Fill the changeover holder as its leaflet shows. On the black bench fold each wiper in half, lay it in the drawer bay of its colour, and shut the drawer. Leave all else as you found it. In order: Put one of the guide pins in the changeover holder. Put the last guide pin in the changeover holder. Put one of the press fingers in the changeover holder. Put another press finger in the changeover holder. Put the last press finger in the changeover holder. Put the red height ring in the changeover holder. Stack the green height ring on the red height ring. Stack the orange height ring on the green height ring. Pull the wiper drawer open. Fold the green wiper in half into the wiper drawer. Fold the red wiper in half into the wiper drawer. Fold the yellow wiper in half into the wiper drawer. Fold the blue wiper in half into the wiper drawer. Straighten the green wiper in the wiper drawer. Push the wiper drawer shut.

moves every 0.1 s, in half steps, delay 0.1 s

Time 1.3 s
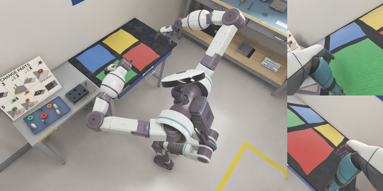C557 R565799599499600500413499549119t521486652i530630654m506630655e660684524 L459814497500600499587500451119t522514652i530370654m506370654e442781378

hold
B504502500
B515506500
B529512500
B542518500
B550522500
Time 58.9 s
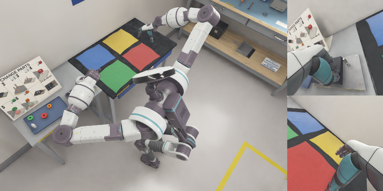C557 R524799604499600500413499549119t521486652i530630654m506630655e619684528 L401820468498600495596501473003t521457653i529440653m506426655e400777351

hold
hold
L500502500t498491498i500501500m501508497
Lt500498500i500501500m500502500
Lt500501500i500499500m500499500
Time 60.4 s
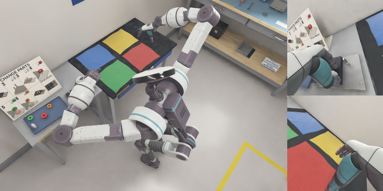C557 R524799604499600500413499549119t521486652i530630654m506630655e619684528 L401821468498600495596501473025t521464653i529420654m505420654e400777351

hold
hold
L500498500
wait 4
L500490500t500504500i500497500m500497500
L500476500t500506500i500494500m500495500
L500460500
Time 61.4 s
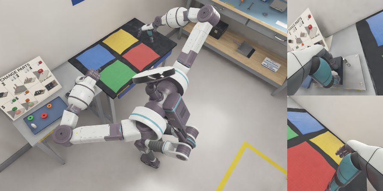C557 R524799604499600500413499549119t521486652i530630654m506630655e619685528 L401820468498600495596501473024t521464653i529420654m505420654e400777351

L500450500
L496446496e498470496
L489446487e500468490
L475456475e503474472
L464474462
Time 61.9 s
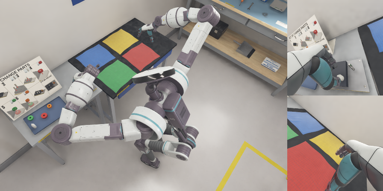C557 R524799604499600500413499549119t521486652i530630654m506630655e619684528 L400807467498600495596501473034t521469653i529414654m505415654e400771351

L454490452502500500500
L448498446
L446500444
L446500444e517496435
L448500446
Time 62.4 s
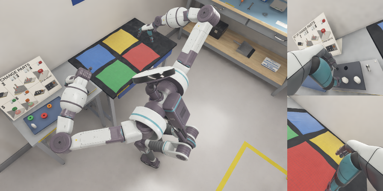C557 R524799604499600500413499549119t521486652i530630654m506630655e619684528 L388804454498600496596501472034t521469653i529414654m505415654e402770336

L446500446502500498500
L446500444
L447500442
L448500444e520500449
L446500446e522496447
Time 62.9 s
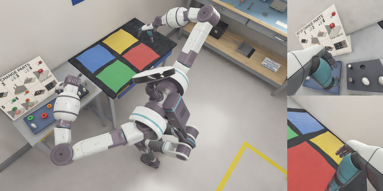C557 R524799604499600500413499549119t521486652i530630654m506630655e619684528 L374804440499600497596500472034t521469653i529414654m505415654e407771321

L446500446502500500500e522498453
L448500446e522500455
L448502444e522502457
L446498444e522500459
L446500444e520500465
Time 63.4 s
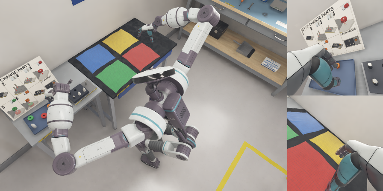C557 R524799604499600500413499549119t521486652i530630654m506630655e619684528 L360804426499600498596500472034t521469653i529414654m505415654e413771309

L448500446502500500500e519500467
L446500446e519500467
L446500444e517500473
L448502444e517500473
L448498446
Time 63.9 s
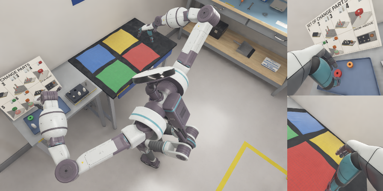C557 R524799604499600500413499549119t521486652i530630654m506630655e619685528 L346804411500600498596500472034t521469653i529414654m505415654e418771300

L448500444502500500500
L446498446
L446502444
L448504446
L456512452
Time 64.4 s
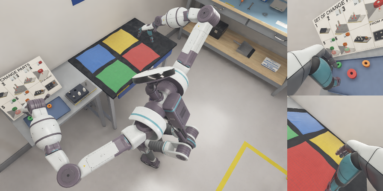C557 R524799604499600500413499549119t521486652i530630654m506630655e619685528 L332804397500600500596500472034t521469653i529414654m505415654e421771296

L464524462502498500500e509498488
L477542475
L487554487
L494562496
L498556498
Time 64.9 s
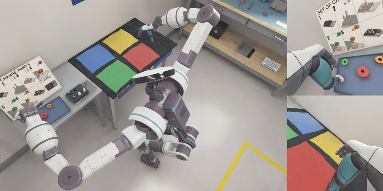C557 R524799604499600500413499549119t521486652i530630654m506630655e619685528 L324812388500600500596500473034t521469653i529414654m505415654e423772293

L502542500
L502530500
L500514502
hold
hold
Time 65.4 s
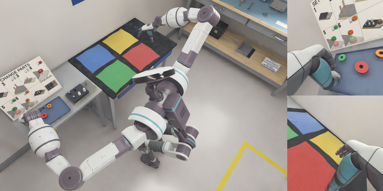C557 R524799604499600500413499549119t521486652i530630654m506630655e619685528 L324822388500600500596500473034t521469653i529414654m505415654e423775292

hold
Lt500497500i500503500m500503500
Lt500495500i500505500m500505500
L502500500
Lt500496500i500505500m500505500
Lt500497500i500505500m500505500
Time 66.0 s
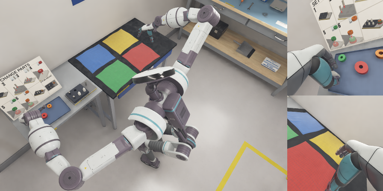C557 R524799604499600500413499549119t521486652i530630654m506630655e619685528 L324822388500600500596500473025t521465653i529419655m505419654e423775292

Li500505500m500505500
Lt500497500i500505500m500505500
Lt500497500i500505500m500505500
Lt500497500i500505500m500505500
Lt500501500i501505500m501500500
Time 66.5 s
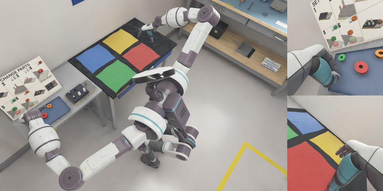C557 R524799604499600500413499549119t521486652i530630654m506630655e619685528 L324822388500600500596500473015t521461653i529426655m505426655e423775292

Li501505500
L500502500i500505500m500499499
Li500506500
Lt500496499i500502499m500502499
Lt501489498i500505498m500504499
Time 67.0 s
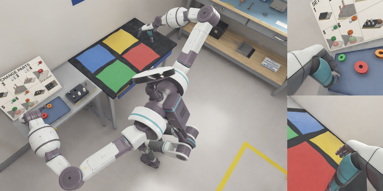C557 R524799604499600500413499549119t521486652i530630654m506630655e619685528 L324822388500600500596500473012t521462653i530434655m506426654e423775292

Lt502483496i499508496m500507498
Lt501484495i499508496
Li499508497m501509497
Lt500487496m501510496
Lt499493498i500502499m501509496
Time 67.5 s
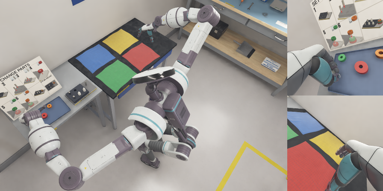C557 R524799604499600500413499549119t521486652i530630654m506630655e619685528 L324822388500600500596500473004t522456652i529438653m505426655e423775292

hold
hold
Li500501500m501508497
hold
hold
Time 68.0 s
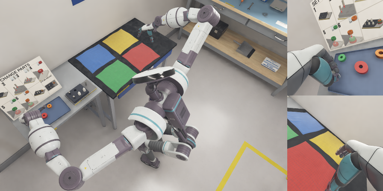C557 R524799604499600500413499549119t521486652i530630654m506630655e619685528 L324822388500600500596500473005t522457652i530438653m505426655e423775292

hold
Lt499491497i500502499m501509496
Lt499490497i500503499m501510496
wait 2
Lt499489497m501511496
Lm501511495
Lt499488497
hold
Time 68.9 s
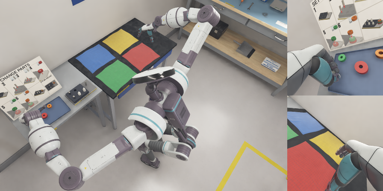C557 R524799604499600500413499549119t521486652i530630654m506630655e619685528 L324822388500600500596500473004t522457652i530439653m505426655e423775292

hold
Lt499487496i500503499m501511495
hold
Lm501512495
Lt498486495
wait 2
L500490500
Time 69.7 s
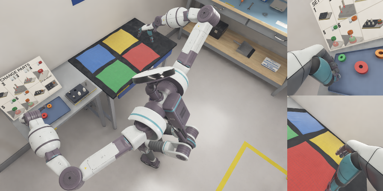C557 R524799604499600500413499549119t521486652i530630654m506630655e619685528 L324822388500600500596500473004t522456652i530439653m506426655e423775292

L500480500
L500464500
L500452500
L500438500
L502436502t498487496m501513494e494478508
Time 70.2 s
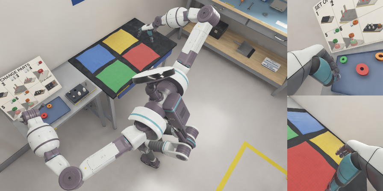C557 R524799604499600500413499549119t521486652i530630654m506630655e619685528 L324815388500600501596500473004t522456652i530439653m506426655e423774293

L508442510
L515454523
L526474535498500500500
L534484548
L540494556
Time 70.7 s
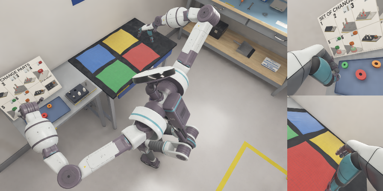C557 R524799604499600500413499549119t521486652i530630654m506630655e619684528 L327802392500600500596500473004t522457652i530439653m506426655e421770295

L541498558e485496521
L541500558498502500500e485494521
L543500558
L543500558
L541500558500500500500
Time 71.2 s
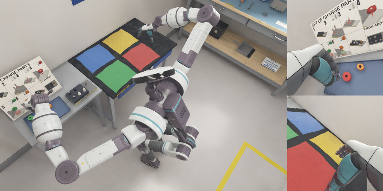C557 R524799604499600500413499549119t521486652i530630654m506630655e619685528 L338802407499600499596500472004t522457652i530439653m506426655e418770300

L543500560t497487496i499502499m501514493
L543500560e483496529
L543500558498500500500
L541500558498500502500
L543502558
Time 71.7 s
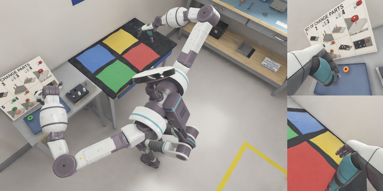C557 R524799604499600500413499549119t521486652i530630654m506630655e619684528 L349801422499600499596501472004t522457653i529439653m505427655e413770308

L541502558
L541500558e480496543
L541500558e480492547
L543498560e480494549
L543500560498500500500e480498551
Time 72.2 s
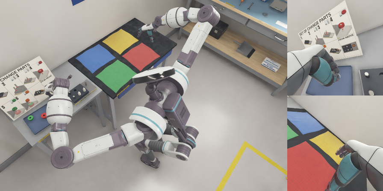C557 R524799604499600500413499549119t521486652i530630654m506630655e619684528 L360802437498600498596501472004t522457653i529439653m505427655e408770319

L543500558t497486495i500501499e482498549
L543500558
L543500558500500502500
L543502558
L541500558e485494557
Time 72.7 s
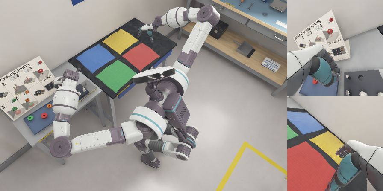C557 R524799604499600500413499549119t521486652i530630654m506630655e619684528 L372802453497600497596502472004t522457652i529438652m505426655e403770333

L539502558498502500500
L536510550
L528522539
L517536523
L506544508
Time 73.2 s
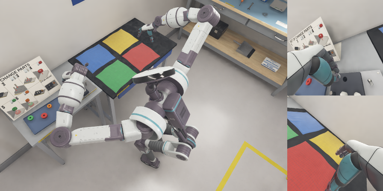C557 R524799604499600500413499549119t521486652i530630654m506630655e619685528 L382804466497600496596502471004t522457652i529438652m505426655e400770347

L502540500e502514500
L500528500
L500512500
hold
hold
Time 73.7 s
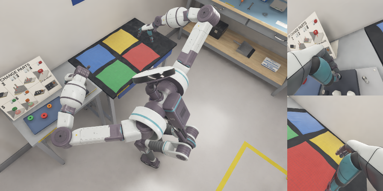C557 R524799604499600500413499549119t521486652i530630654m506630655e619684528 L382812467497600496596502471004t522457652i529438652m505426655e400774347

L500500500t496487496i500501500
hold
L500502500500498502500
L498504500
L498506502
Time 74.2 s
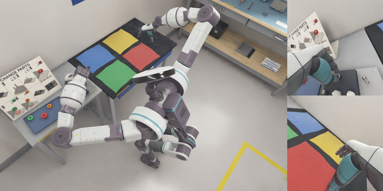C557 R524799604499600500413499549119t521486652i530630654m506630655e619684528 L382813467496600497596503472004t521457653i530438653m505426655e400774347

L498508502
L500508500
L500510500
L500510500
L500510500
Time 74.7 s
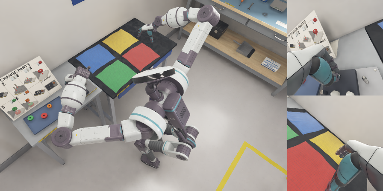C557 R524799604499600500413499549119t521486652i530630654m506630655e619684528 L382815467496600496596503472004t521457653i530438653m505426655e400775347

L500510500
L500510500
L500508500
L500508500
L500510500
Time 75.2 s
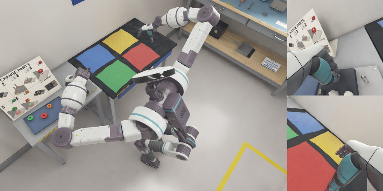C557 R524799604499600500413499549119t521486652i530630654m506630655e619684528 L382817467496600496596503472004t521457653i530438653m505426655e400776347

L500510500
L500508500
L500510500
L500510500
L500510500
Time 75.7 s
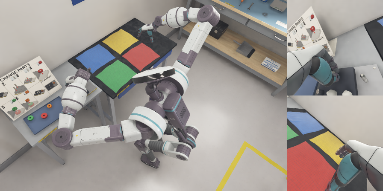C557 R524799604499600500413499549119t521486652i530630654m506630655e619684528 L382820467496600496596503472004t521457653i530438653m505426655e401778347

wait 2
Lt497490497m501510495
Lt499497499m500503499
Lt500501500i500499500m500499500
hold
Lt500501500i500498500
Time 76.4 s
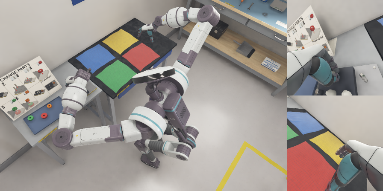C557 R524799604499600500413499549119t521486652i530630654m506630655e619684528 L382820467496600496596503472006t521458653i530438653m505425655e401778347

Lt500501500i500498500m500500499
L500500500t500503500i500496501m500498500
Lt500507500i500488501m500494499
Lt500507500i500482501m501494499
Lt500504500i500487501m501497499
Lt500500501m500501500
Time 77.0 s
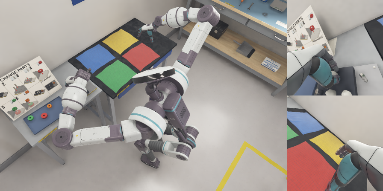C557 R524799604499600500413499549119t521486652i530630654m506630655e619684528 L382820467496600496596503472020t521464653i530427653m505420654e401778347

Lt500498500i500499501
L500498500t500498500
hold
L500498500
hold
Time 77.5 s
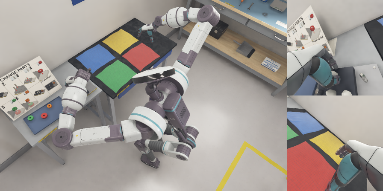C557 R524799604499600500413499549119t521486652i530630654m506630655e619684528 L382820467496600496596503472023t521464653i530421655m505421654e401778347

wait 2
L500490500t500504500i500496500m500496500e498488498
L500478500t500508500i500492500m500492500
L500462500t500511500i500489500m501489500
L498450500t500511500i500489500m501489500
L496444494t500510500i500490500m500490500
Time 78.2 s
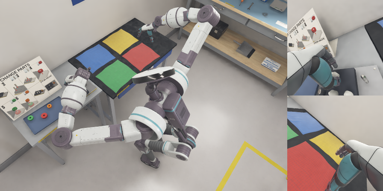C557 R524799604499600500413499549119t521486652i530630654m506630655e619685528 L382816467496600497596503472037t521470653i530414655m505414654e400776347

L491446488500502500500t500507500e501470486
L477460473500508500500
L468478461500512498500
L458492448500516498500
L455498442502516498500
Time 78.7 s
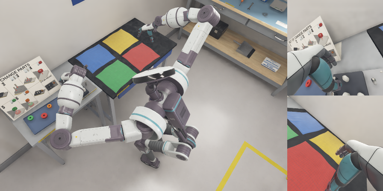C557 R524799604499600500413499549119t521486652i530630654m506630655e619685528 L378805462496600497595503468056t521480653i530404655m505404654e401770341

L451502440502516498500e521502425
L453504440502516498500e523500429
L453504442502516498500e523502435
L453504442502516498500e523504441
L451502440502516498500e525504441
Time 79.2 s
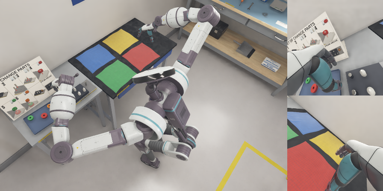C557 R524799604499600500413499549119t521486652i530630654m506630655e619685528 L366805447498600498589501454056t521480653i530404655m505404654e406771323

L453502440502516500500e524502447
L453502440502516500500e524502449
L455504442500516498500
L453504442500516498500
L453506442502516498500
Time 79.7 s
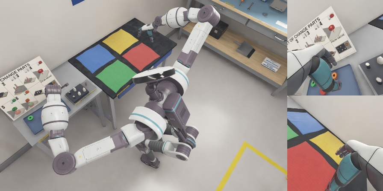C557 R524799604499600500413499549119t521486652i530630654m506630655e619685528 L353806432499600499581500441057t521480653i530404655m505404654e412772310

L453508442502516498500
L454514444502512498500
L456526448500508500500e513502479
L458534450e515502477
L464540458
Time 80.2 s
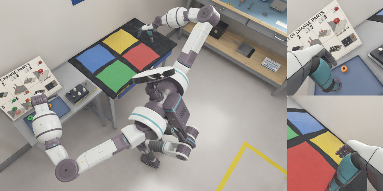C557 R524799604499600500413499549119t521486652i530630654m506630655e619685528 L341809417500600500573500431057t521480653i530404655m505404654e417774302

L471548467
L483554479
L492550490
L498540498
L500528500
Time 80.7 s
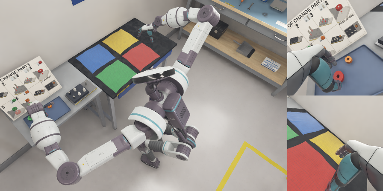C557 R524799604499600500413499549119t521486652i530630654m506630655e619684528 L335821410500600500573500431057t521480653i530404655m505404654e419777299

L500516500
hold
L500500500
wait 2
L500504500
L502508498
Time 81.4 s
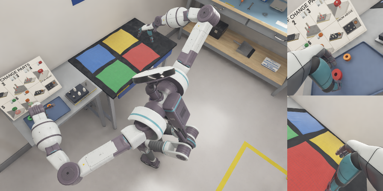C557 R524799604499600500413499549119t521486652i530630654m506630655e619684528 L335825410500600500573500431057t521480653i530404655m505404654e419778299

L502510498
L500510500
L500508500
L500506500
hold
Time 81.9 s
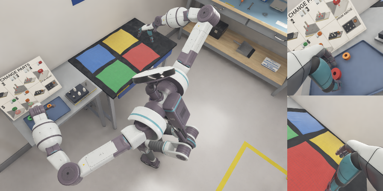C557 R524799604499600500413499549119t521486652i530630654m506630655e619684528 L335827410500600500573500431057t521480653i530404655m505404654e419779299

L500504500
hold
L500504500
L500504500
L500504500
